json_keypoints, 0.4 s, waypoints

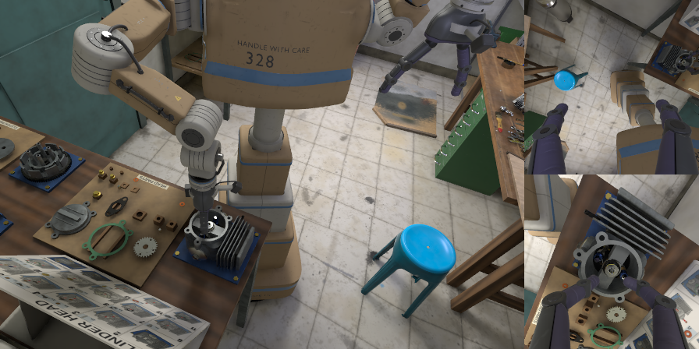R 386 -199 104, 1 0 -100, 100 1 1, 35, tips 0 -26 146, 0 25 146. L 345 221 485, 0 0 -100, 0 -100 0, 126, tips 0 75 146, 0 -74 147. Base. Camera 841 -165 790, -66 14 -74, 9 99 10
{"right": {"points": [385.2, -199.6, 224.3, 358.4, -199.6, 104.1, 413.2, -198.9, 104.4], "thumb": [0.0, -26.1, 145.6], "index": [0.0, 25.3, 146.0]}, "left": {"points": [345.4, 221.2, 605.1, 345.1, 148.2, 485.0, 345.1, 294.3, 485.1], "thumb": [0.0, 74.5, 146.0], "index": [0.0, -74.1, 146.5]}, "base": [0.0, 0.0, 0.000]}

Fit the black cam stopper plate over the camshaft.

{"right": {"points": [384.9, -216.2, 239.7, 356.4, -216.2, 119.6, 414.0, -215.5, 119.8], "thumb": [0.0, -27.8, 145.6], "index": [0.0, 26.8, 146.0]}, "left": {"points": [345.4, 220.0, 605.2, 344.9, 147.2, 485.1, 345.0, 293.3, 485.3]}}
